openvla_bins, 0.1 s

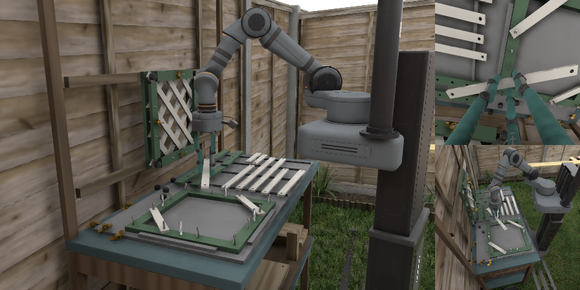R -32 84 1263, 1 97 23, 50 19 -84, 35. Base. Camera 476, -1 -97 -22

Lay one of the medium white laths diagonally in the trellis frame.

122 132 110 129 119 126 0 128 128 128
